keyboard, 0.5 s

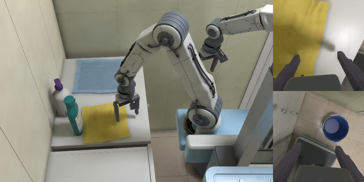R 301 910 948, -2 100 7, 94 0 35, 72. L -44 1010 778, 0 100 0, 90 0 44, 80. Camera 1049, 0 74 67, 100 0 0

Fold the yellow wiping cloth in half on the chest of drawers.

R> a46 f8 w1 i3 q16 j2 x7 L> a6 f1 w6 q21
